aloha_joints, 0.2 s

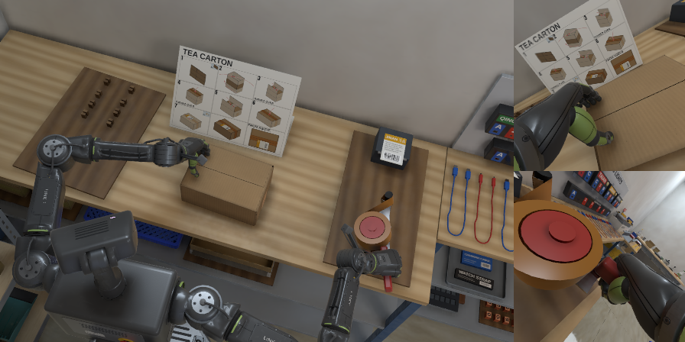R joints 93 108 -91 102 41 -68 69, 329 -710 86, 11 -25 -96, 41 -87 27, 0, tips 1 51 116, 19 31 79, 5 41 79, -9 28 78, -19 28 77. L joints 104 13 -96 92 67 -65 85, 528 -84 122, 1 -24 -97, -99 12 -4, 68, tips 15 -5 124, 21 -88 125, 4 -88 125, -12 -88 121, -27 -91 109. Torso joints 305. Base. Camera -348 -345 1582, 52 5 -85, 20 -98 7
[1.815, 0.234, -1.681, 1.613, 1.169, -1.127, 1.486, 0.71, 0.015, -0.005, 0.124, 0.021, -0.088, 0.125, 0.004, -0.088, 0.125, -0.012, -0.088, 0.121, -0.027, -0.091, 0.109, 1.618, 1.878, -1.592, 1.786, 0.717, -1.180, 1.207, 0.00, 0.001, 0.051, 0.116, 0.019, 0.031, 0.079, 0.005, 0.041, 0.079, -0.009, 0.028, 0.078, -0.019, 0.028, 0.077, 0.305, 0.000, 0.000, 0.000]

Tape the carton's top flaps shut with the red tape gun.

[1.794, 0.229, -1.703, 1.620, 1.135, -1.116, 1.510, 0.68, 0.015, -0.008, 0.124, 0.021, -0.088, 0.125, 0.003, -0.087, 0.125, -0.012, -0.089, 0.121, -0.027, -0.091, 0.109, 1.656, 1.843, -1.591, 1.785, 0.574, -0.951, 1.035, 0.00, 0.004, 0.063, 0.112, 0.018, 0.030, 0.072, 0.005, 0.039, 0.071, -0.008, 0.026, 0.070, -0.016, 0.027, 0.072, 0.305, 0.000, 0.000, 0.000]
